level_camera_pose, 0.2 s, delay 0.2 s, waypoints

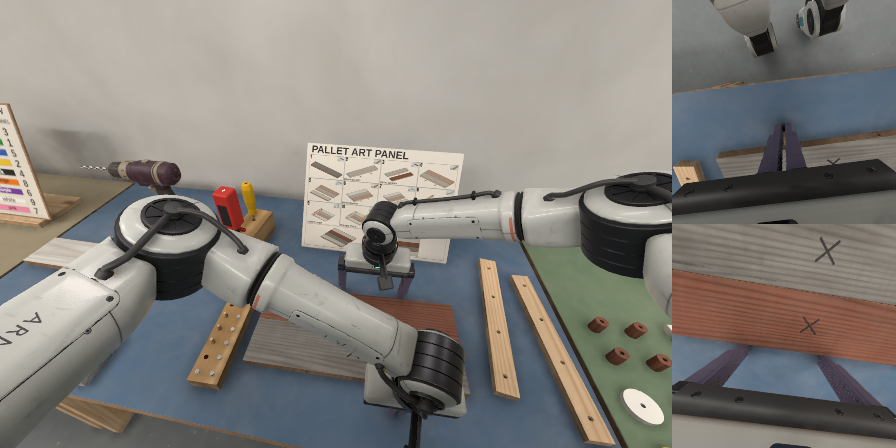R 88 559 402, 2 99 15, -99 0 14, 128. L 109 559 159, 2 99 14, -99 0 14, 6. Base. Head 0 40. Camera 575, 0 64 77, 100 0 0
R522640351502599515401500514128 L527640290502599514401500514006 B500500500 E500500

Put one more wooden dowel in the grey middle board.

R522640350502599514401500513128 L528640291502599514401500514000
